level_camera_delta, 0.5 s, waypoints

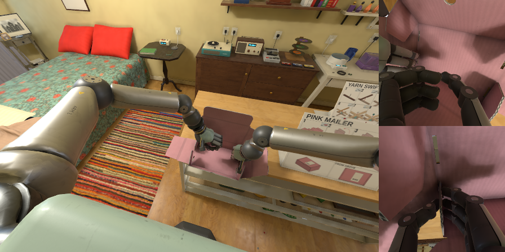R 269 676 374, 13 91 40, -95 0 32, 0, tips 0 -9 145, 23 7 147, 0 7 146, -23 7 146. L 121 626 388, 48 87 -11, -86 49 15, 0, tips 0 6 148, 23 -11 108, 0 -12 108, -23 -11 108. Base. Head 15 49. Camera 1532, 0 76 65, 100 0 0

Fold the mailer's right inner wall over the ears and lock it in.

R499504498498500501500t500510496i500490495m500496498r500497499 L478472480442467479500t500495498i500500500m500500500r500500500 B500500500
